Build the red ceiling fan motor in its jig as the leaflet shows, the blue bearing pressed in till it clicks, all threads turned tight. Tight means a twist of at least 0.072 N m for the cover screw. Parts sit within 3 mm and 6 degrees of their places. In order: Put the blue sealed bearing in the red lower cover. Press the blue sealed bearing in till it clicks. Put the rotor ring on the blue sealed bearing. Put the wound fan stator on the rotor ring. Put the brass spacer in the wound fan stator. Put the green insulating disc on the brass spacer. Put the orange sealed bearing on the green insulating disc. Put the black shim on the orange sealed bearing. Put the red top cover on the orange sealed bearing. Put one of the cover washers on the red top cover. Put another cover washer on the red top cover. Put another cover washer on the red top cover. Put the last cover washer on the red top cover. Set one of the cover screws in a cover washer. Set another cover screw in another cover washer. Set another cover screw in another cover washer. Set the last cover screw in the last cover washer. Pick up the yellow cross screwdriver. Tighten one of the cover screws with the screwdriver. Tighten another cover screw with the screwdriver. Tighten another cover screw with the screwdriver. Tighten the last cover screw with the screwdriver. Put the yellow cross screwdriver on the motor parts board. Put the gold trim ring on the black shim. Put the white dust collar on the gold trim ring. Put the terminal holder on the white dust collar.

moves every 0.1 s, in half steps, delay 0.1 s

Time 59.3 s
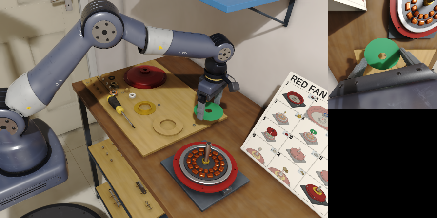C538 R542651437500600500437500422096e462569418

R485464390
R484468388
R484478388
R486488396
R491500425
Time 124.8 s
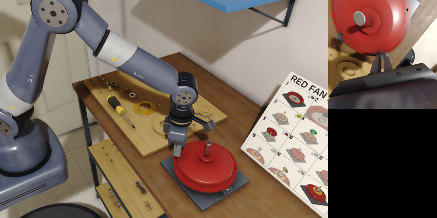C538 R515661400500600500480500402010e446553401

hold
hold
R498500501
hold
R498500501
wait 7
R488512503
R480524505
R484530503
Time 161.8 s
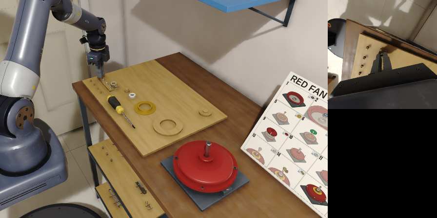C538 R434673524500600500529500596008e414561461

R505466491
R524456471
R546456449
R566458430
R574464418
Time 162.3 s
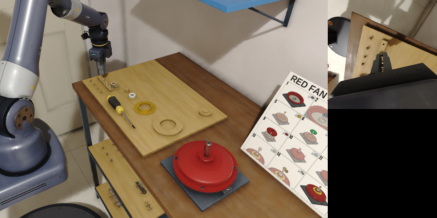C538 R439665518500600500529500596008e415556454

R579470411
R579474411
R580478413500498500500
R582480412
R584480411
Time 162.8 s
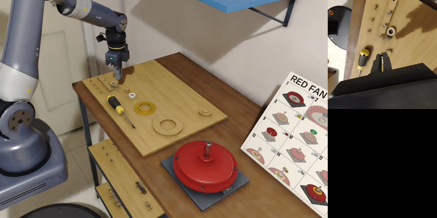C538 R460657495499600500529500596008e421549439

R581482410
R580484413
R582486412
R582488412
R584488411499498498500
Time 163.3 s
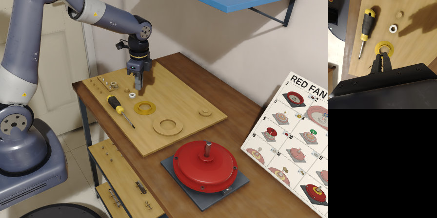C538 R483652471499600500529500596008e428547427

R582488412
R582490412
R582492412
R582494412
R584494411
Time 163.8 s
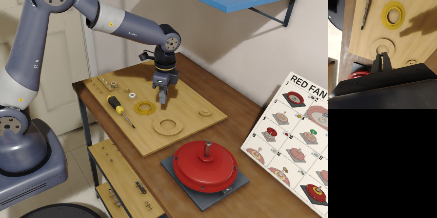C538 R506650447499600500528500596008e438549419

R582496412
R583498409
R582500412499498498500
R582502412
R580504413
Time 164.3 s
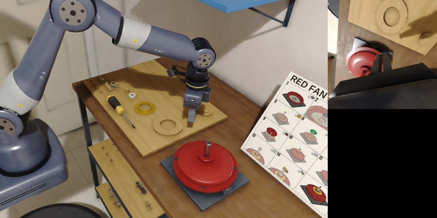C538 R529649423499600500527500596008e452557410

R582508412
R582514412
R577522416
R568530425
R546534449
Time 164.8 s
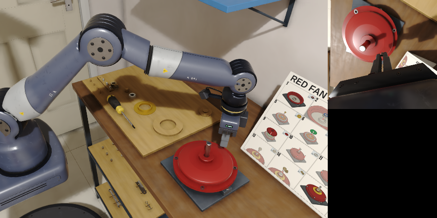C538 R552653397499600500527500596008e472578399

R525532473
R509518491
hold
hold
R498498501502500499500
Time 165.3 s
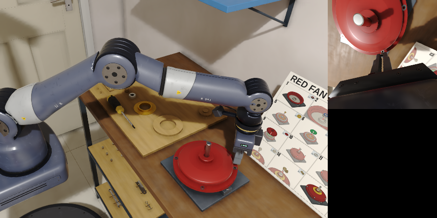C538 R558659391500600499527501596008e475584397

hold
R497498499
hold
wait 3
R502514499
R505528497
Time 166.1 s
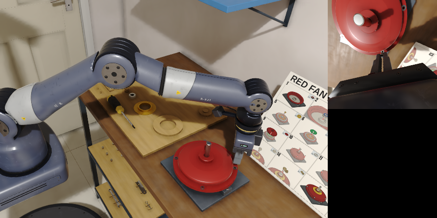C538 R558659391500600500527500596008e475584397

R505528497
R502518499
R500510500
hold
R497498499
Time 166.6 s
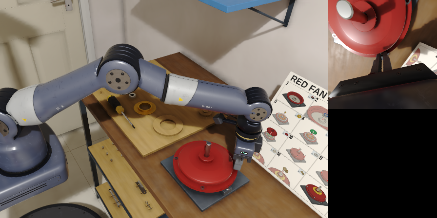C538 R559665391500600500527500596008e477588396

hold
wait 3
R498498501
R496498502
hold
hold
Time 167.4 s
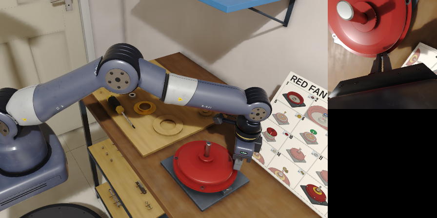C538 R559665391500600500527500596008e477587396

hold
R498504501
R500510500
R497508499
hold
hold
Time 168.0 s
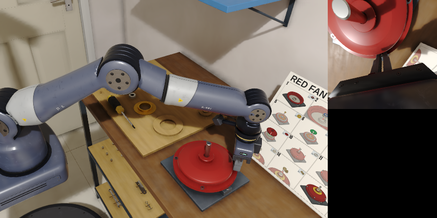C538 R559666391500600500527500596008e477588396

R497500499500500500510
R497500499500500500508
hold
R498498501
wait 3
R497480499
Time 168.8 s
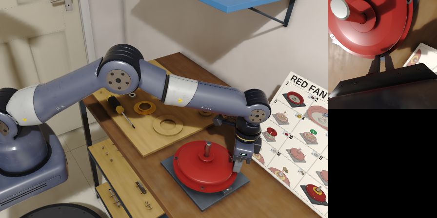C538 R559667391500600500527500596016e477588396

R493460503
R474448524500502500500
R451452550500504500500
R432460570500506500500
R417472582500510500503
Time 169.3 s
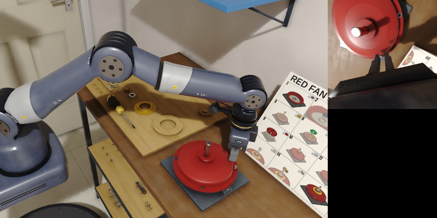C538 R554658397500600500528500596016e472578399

R411482587500512500500
R412488589501512502500
R412494589501514502500
R412498589500516500500
R412498589500518500500
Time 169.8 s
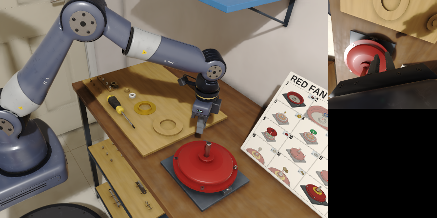C538 R531653420500600500539500592019e455560410

R412500589501520502500
R412502589501522502500
R412504589501522502500
R411504587501522502500
R413506586501524502500
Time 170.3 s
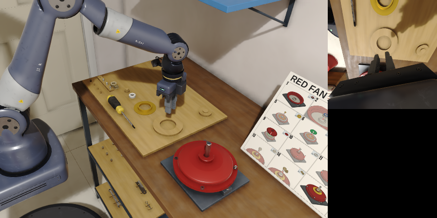C538 R507654445500600500556500583019e440551419

R415506587500524500500
R414508588500524500500
R414508588501522502500
R413510586501520502500
R414512588501520502500
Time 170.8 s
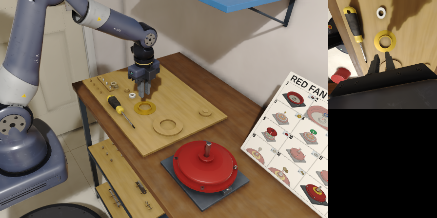C538 R481656472500600500574500568019e428548430

R415512587501518502500
R415512587500516500500
R415514587502514499500
R415514587503510501500
R414516585501510502500
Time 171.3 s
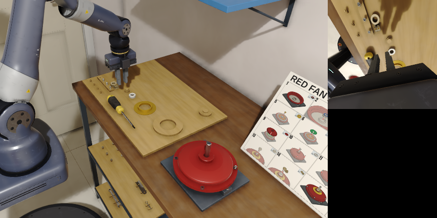C538 R458660496501600500583500556019e420550442

R416518584501508502500
R424518578501506502500
R444518558
R464516535
R484508517
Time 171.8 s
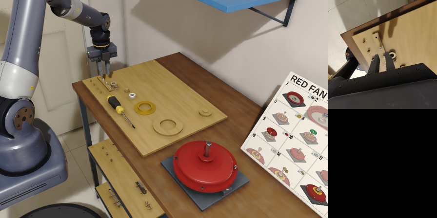C538 R438666516500600499586500551019e415556454

hold
hold
hold
hold
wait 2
R502498495
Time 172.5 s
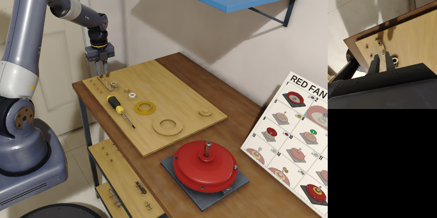C538 R437666518500600500586500551019e414556454

hold
hold
R501500497
hold
hold
hold
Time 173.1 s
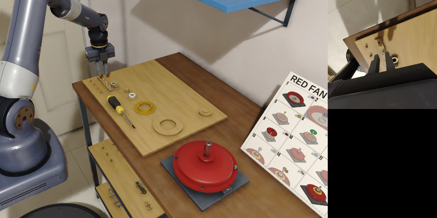C538 R438666518500600500586500551019e415556454

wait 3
R505512491
R507524486
R506528488
R502522495
R501514497
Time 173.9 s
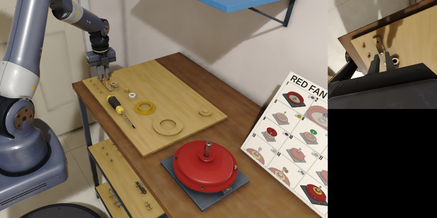C538 R439671516499600500586501551019e416558455

hold
hold
hold
R501498497500500500481
hold
hold
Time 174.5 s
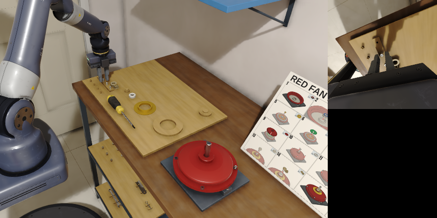C538 R439673516499600500586500551009e416558456

hold
hold
hold
R500484496
R503470492
R517462472502502499500
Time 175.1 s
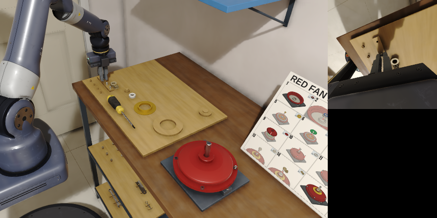C538 R439670516499600500586500551008e416558456

R534464446500504500500
R551466420500506500500
R562468406500508500500
R566470397499510498500
R566474397499512498500
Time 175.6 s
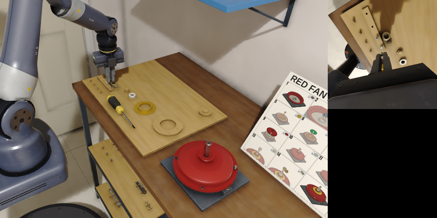C538 R451661497500600501589500547008e418550442

R566478397500514500500
R566480397498514501500
R567482399497516499500
R569482398499520498500
R568482396499522498500
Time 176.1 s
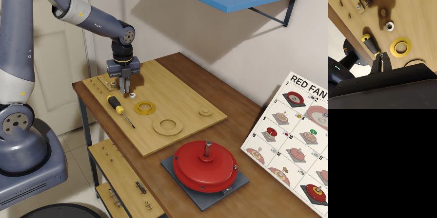C538 R469656470500600501594500534008e421544426

R568484396497522499500
R568486396498522501500
R568488396500524500500
R570488396499524498500
R571490397499524498500
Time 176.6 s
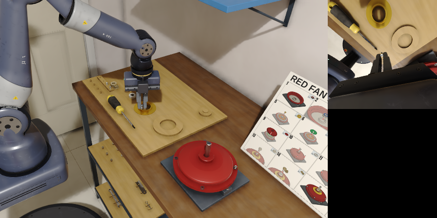C538 R489652439500600501599500511008e426543413

R569492398499522498500
R570492396497520499500
R570494396498518501500
R570496396500518500500
R571498397499516498500
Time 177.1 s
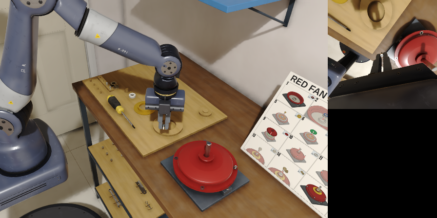C538 R506650413499600501600501494008e434546407

R571500397499514498500
R569506398499510498500
R568510396497510499500
R564520403498508501500
R558528412500506500500
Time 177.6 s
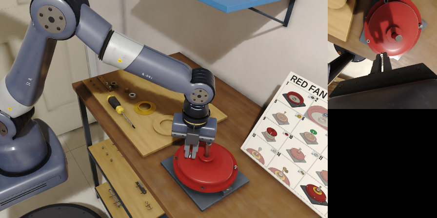C538 R525651385500600500598500482008e448554396

R540534439
R520534468
R508520489
hold
hold
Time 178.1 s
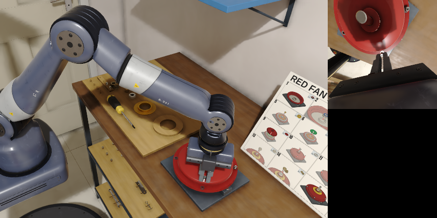C538 R532659374500600500598500480008e458563389

hold
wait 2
R496500502
R495500504
hold
R498498501
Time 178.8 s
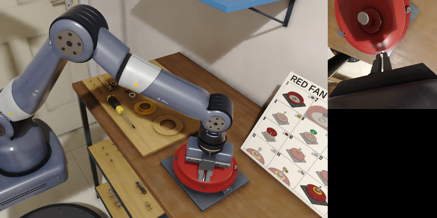C538 R532659374500600500598500480008e458563389

hold
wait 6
R498510492
R497524484
R496526487
R497520493
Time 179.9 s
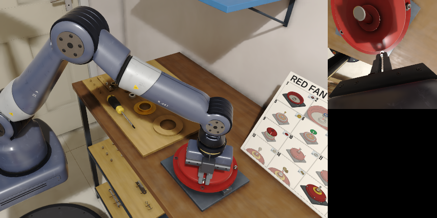C538 R532662372500600500598500480008e459564388

R496510497
hold
R498500501
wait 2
R500500504
R501500506
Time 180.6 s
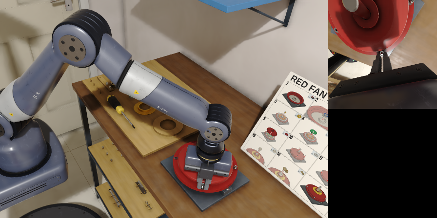C538 R531664372500600500598500480008e459565387

R501500506
R499498503
hold
hold
R497500499
R497504499
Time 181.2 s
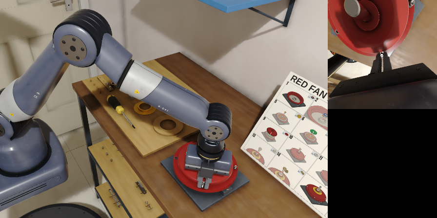C538 R532664373500600500598500480008e459565388

hold
hold
R500498500
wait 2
R497506499
R499510498
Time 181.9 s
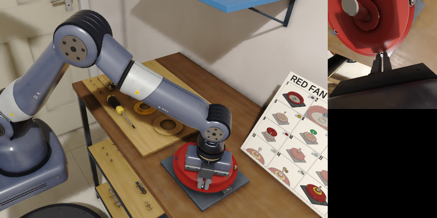C538 R532665372500600500598500480008e460565388

R500508500
hold
hold
hold
R498500501500500500510
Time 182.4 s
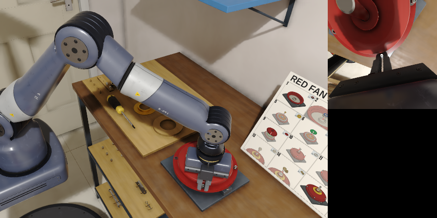C538 R532666372500600500598500480008e460566388

R498500501500500500508
hold
hold
hold
hold
R498482501
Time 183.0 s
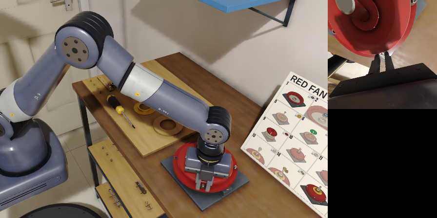C538 R532667372500600500598500480016e460566388

R495464504
R480458527499502498500
R462462556500504500500
R446470581500508500500
R436480597500510500503
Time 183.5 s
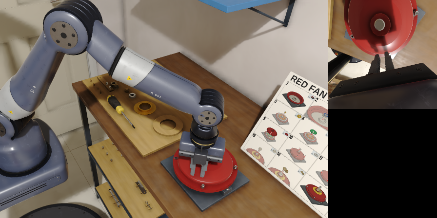C538 R527658381500600500598500478016e455560391

R430488604500512500500
R430492604501514502500
R430496604501516502500
R429498607500520500500
R429500607500522500500
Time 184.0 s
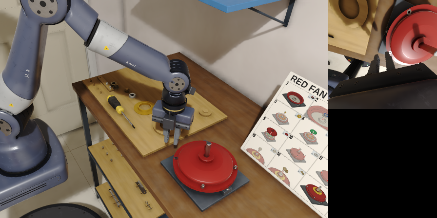C538 R508656409500600499594500465019e440549404

R430502604503524501500
R432502604503526501500
R432502604501526502500
R431504606501526502500
R431506606501528502500
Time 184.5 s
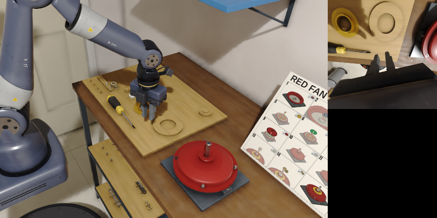C538 R489657438500600499583499445019e429544414

R431508606501528502500
R433508605502526499500
R435508604502522499500
R433508605501520502500
R433510605501518502500
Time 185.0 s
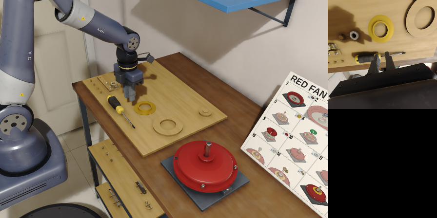C538 R471659467501600499568499427019e423544424

R431512606503516501500
R433512605503514501500
R435514604501512502500
R437516604501510502500
R440518597500508500500
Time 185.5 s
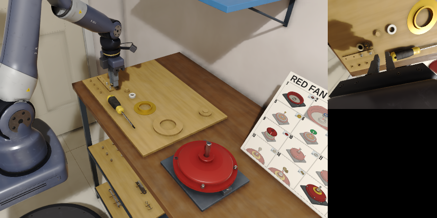C538 R450663499500600499556499417019e418550442

R455518573
R472514544
R488508521503500501500
R496502506
hold
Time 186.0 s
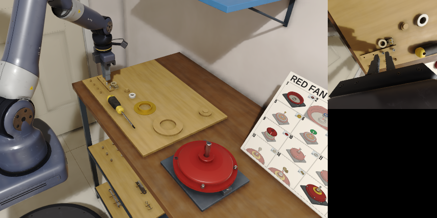C538 R443666511500600500555499416019e417554450

hold
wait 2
R502498495
R504498494
hold
hold
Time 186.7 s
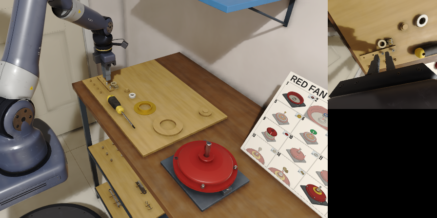C538 R444666510500600500555500416019e417554450

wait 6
R493512495
R487526491
R489528492
R497524495
R501514497
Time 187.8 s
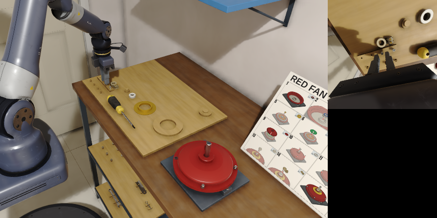C538 R442671509500600500555500416019e417556452

hold
hold
hold
R499498498500500500481
hold
hold
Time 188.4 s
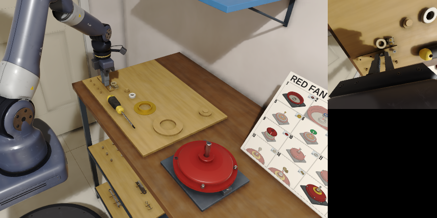C538 R442673509500600500555500416011e417556452

hold
hold
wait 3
R500484496
R505468491
R518462469500502500500
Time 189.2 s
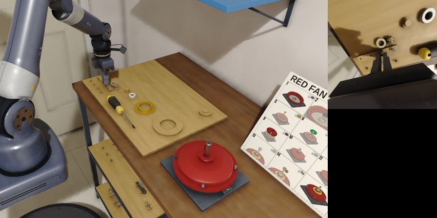C538 R442670509500600500555500417008e417555452

R538464444500506500500
R552468419500510500500
R561472404500514500500
R567476399500516500500
R569478398500518500500
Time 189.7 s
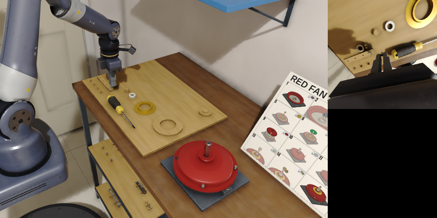C538 R454662490500600500548500412008e419548439

R568482396499522498500
R568484396499526498500
R568486396497530499500
R567488399498532501500
R569488398500532500500
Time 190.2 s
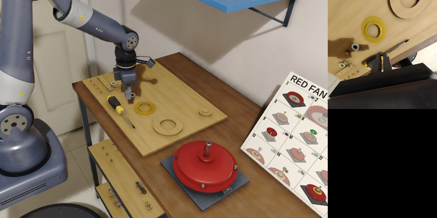C538 R473658462500600500526500403008e422544424

R569490398499532498500
R569492398497532499500
R569492398497528499500
R571494397499526498500
R569496398499522498500
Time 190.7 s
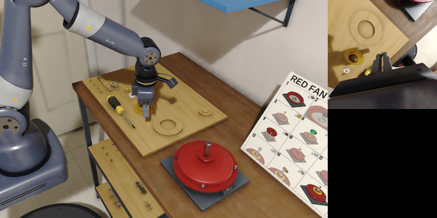C538 R493655432500600501495501400008e429544412

R571498397500520500500
R571502397498516501500
R568506401497512499500
R561510409499510498500
R543516433
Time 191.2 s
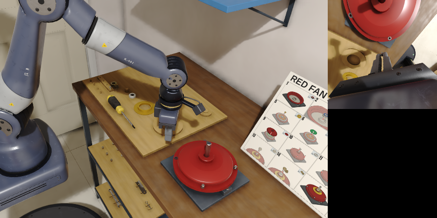C538 R510656407500600500482500402008e439548405

R527520458
R514512482
R505504496
hold
hold
hold
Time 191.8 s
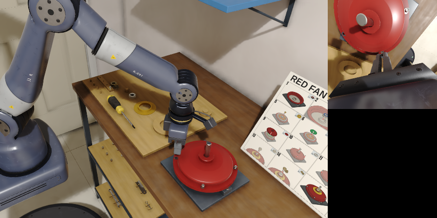C538 R515659399500600500480500402008e445552401

hold
R496498502
hold
hold
R498500501
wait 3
